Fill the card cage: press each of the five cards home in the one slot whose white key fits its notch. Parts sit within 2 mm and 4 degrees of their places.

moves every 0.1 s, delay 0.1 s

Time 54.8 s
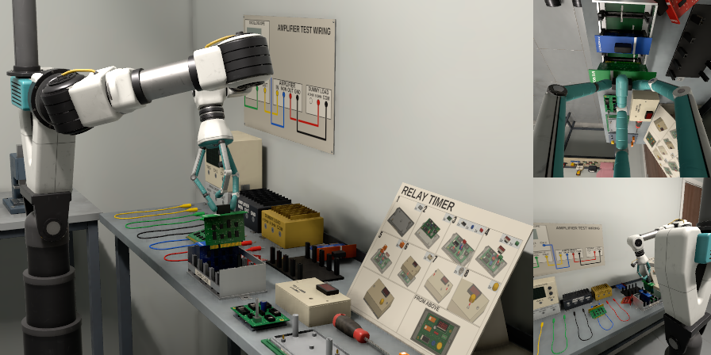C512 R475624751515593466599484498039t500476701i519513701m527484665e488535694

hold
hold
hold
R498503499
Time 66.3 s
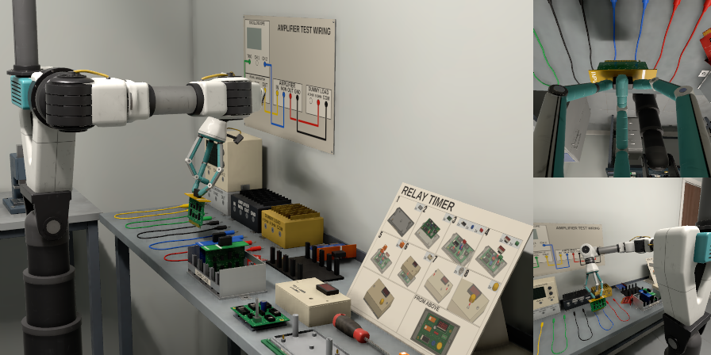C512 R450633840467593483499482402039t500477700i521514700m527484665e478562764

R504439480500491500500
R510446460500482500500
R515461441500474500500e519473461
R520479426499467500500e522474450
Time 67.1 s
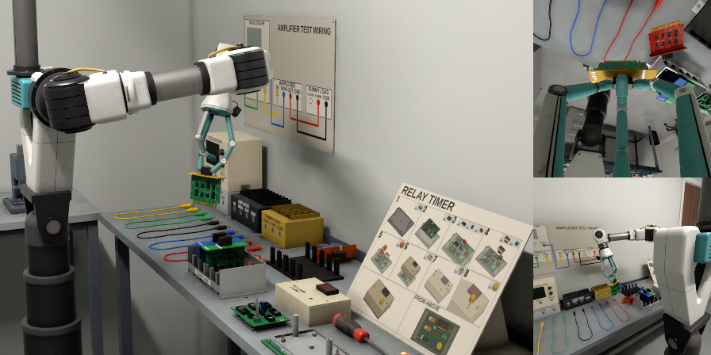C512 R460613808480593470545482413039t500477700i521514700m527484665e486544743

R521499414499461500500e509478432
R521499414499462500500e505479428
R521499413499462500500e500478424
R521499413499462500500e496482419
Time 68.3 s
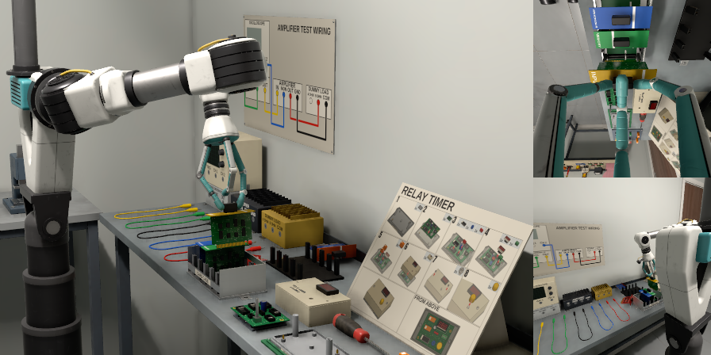C512 R480621741516593468598481493039t500477700i521514700m527484665e484536680

R498501500
hold
hold
R498502502
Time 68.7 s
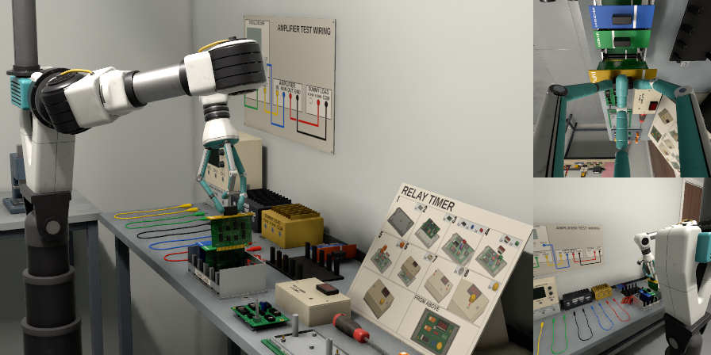C512 R480622740516593467598481493039t500477700i521514700m527484665e484536680

R496505503
R496505503
R497503503
hold
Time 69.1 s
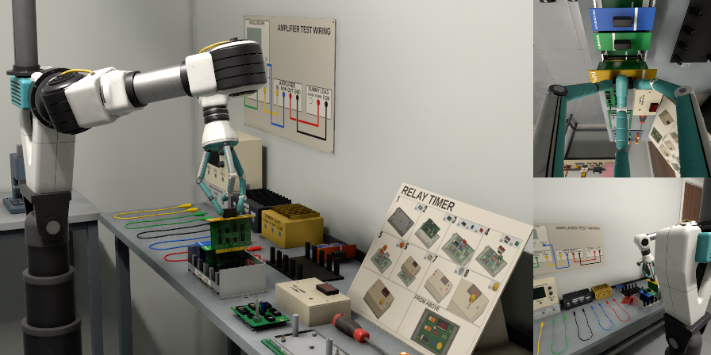C512 R479623741516593467598481493039t500477700i521514700m527484665e485537680

hold
hold
R498504501501500499500
R498509501
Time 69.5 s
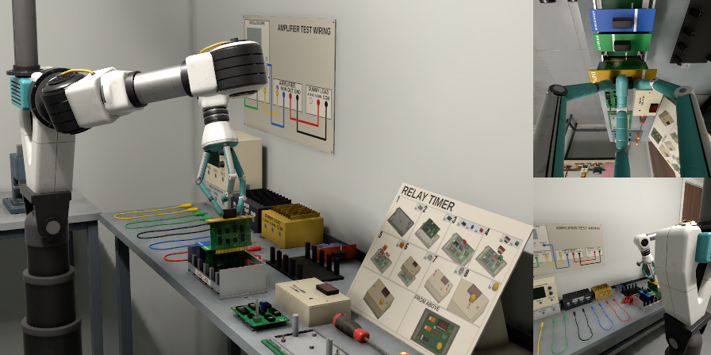C512 R479624741516593467598481493039t500477700i521514700m527484665e485537681

R498516501
R499520501
R498520501
R499519501
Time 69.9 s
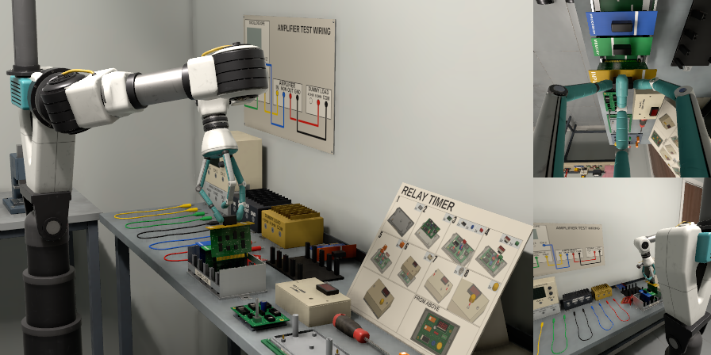C512 R479629741516593468598481493039t500477700i521514700m527484665e486539681

R498516501
R499515500
R501514497
R502514493
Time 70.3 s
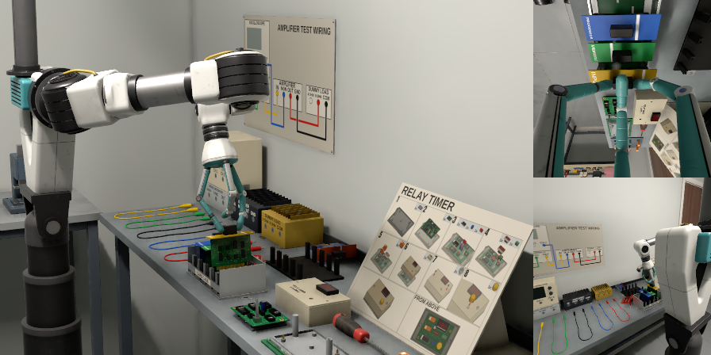C512 R479634741516593468598480493039t500477700i521514700m527484665e487542682

R502510493
hold
hold
hold
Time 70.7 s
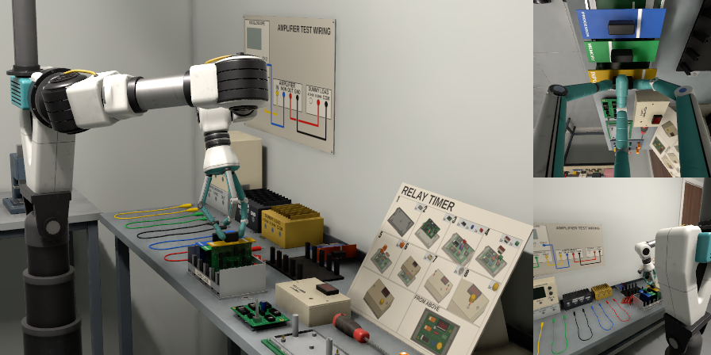C512 R480638739516593468598481493039t500477700i521514700m527484665e486544680

hold
R498509500e500502500
R498519500
R499524501
R499524501
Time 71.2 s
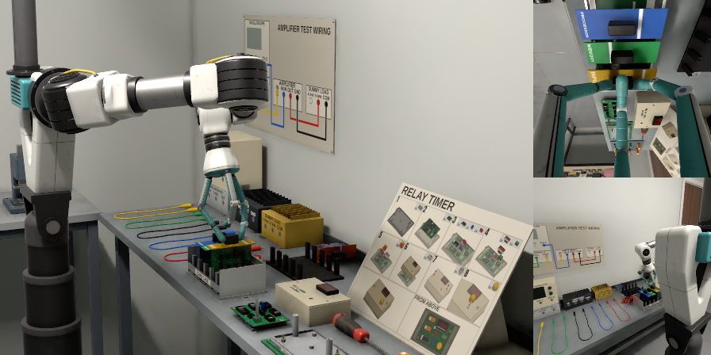C512 R480640739516593468598481493039t500477700i521514700m527484665e487545681

R499520501
R499519501
R501518500
Ri499496500
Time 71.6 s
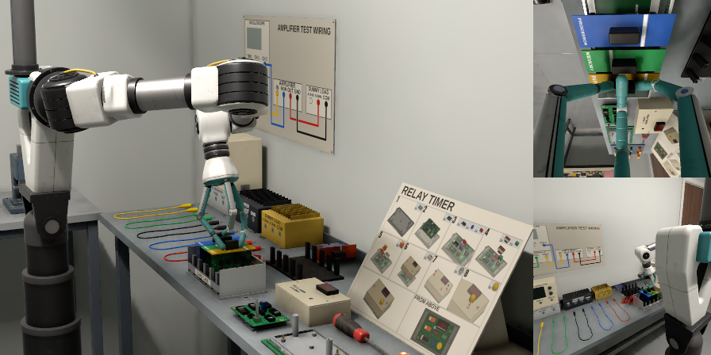C512 R479644739516593467598481493038t500481698i520517699m527484665e487547682

R503509500
R504501500
R504496500
R503492500t500499501
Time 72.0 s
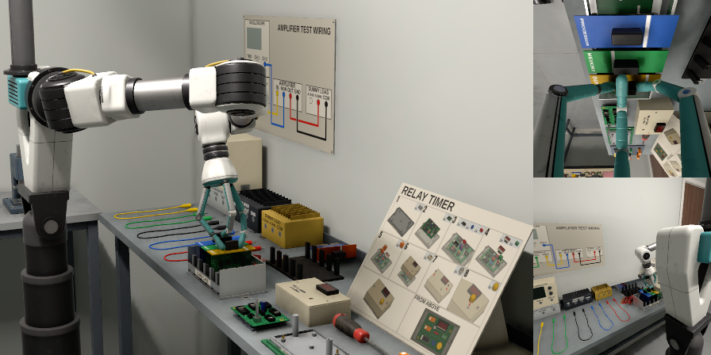C512 R479645739516593468598481494037t500482698i520518699m527484665e487547682

hold
R499494501t500503499i499499500
Ri499500500
Rt500505499
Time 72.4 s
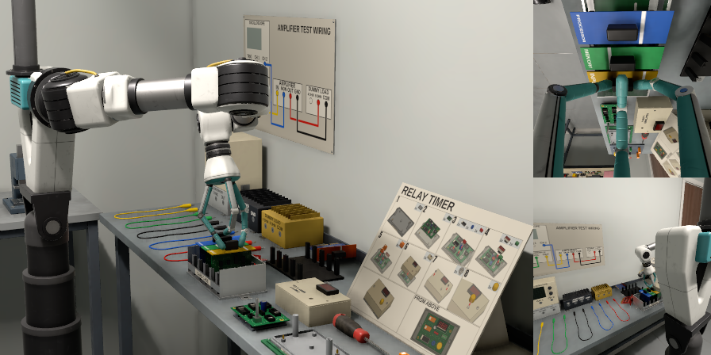C512 R480643739516593468598481493039t500477700i520514700m527484665e487547681

Rt500502500i499497500
Rt500501500
Rt500497500i503502500
Rt500498499i502503499
Rt500498499
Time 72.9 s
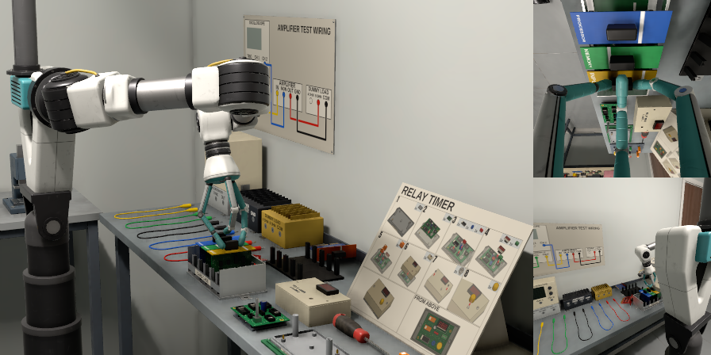C512 R480643739516593468598480493040t500475700i521514700m527484665e487546682

Rt500497499i502502500
Rt500496500
Rt500495500i503500500
Rt500497500i503499500
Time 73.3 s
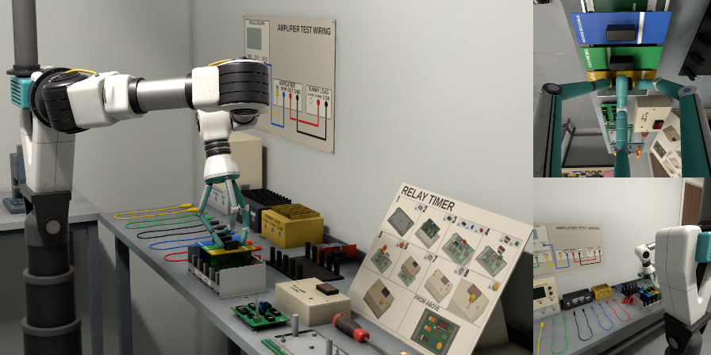C512 R480643740516593468598480493046t500471699i523517700m527484665e487546682

hold
hold
hold
R499485502500505498500
R499472505501512497500
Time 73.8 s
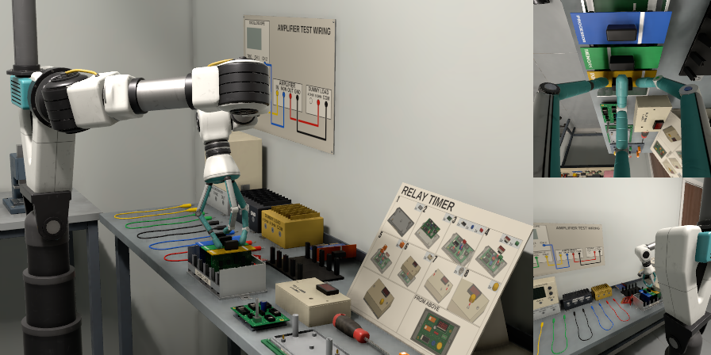C512 R480643740516593468598481493049t500469699i526516699m527484665e487546682

R500466510502523494500e498483503
R500471515503533491500e501487509
R500481518504540489500e503492515
R501489520505543488500e504498515
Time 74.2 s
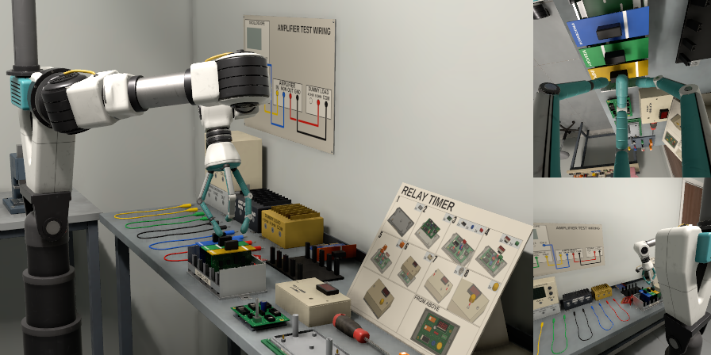C512 R480635742515593467594476474049t500468699i526516699m527484665e487542683

R501495520505544487500e504499518
R501498520504544487500
R501499520504544487500
R501499520504545487500
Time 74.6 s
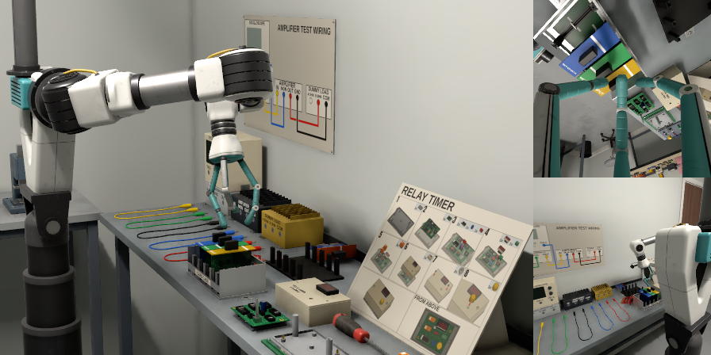C512 R481632747511593465568467435049t500468699i526516699m527484665e488541689

R501499520503545487500
R501499519503545486500
R501499520502544486500
R501499520502544486500e502498518
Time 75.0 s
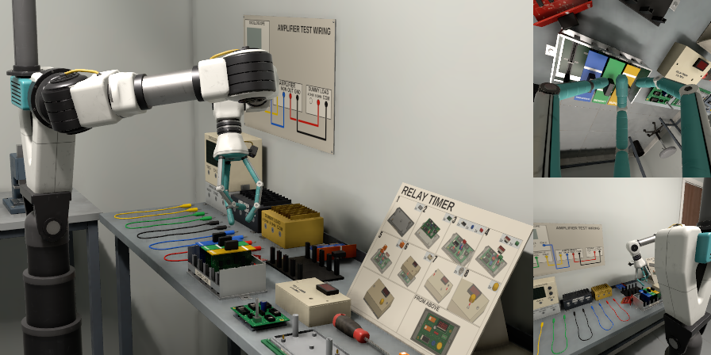C512 R481632753507593464526463411049t500468699i526516699m527484665e490542695

R501499520501544486500
R501499520501545486500
R501499520501545486500
R501499520500545486500
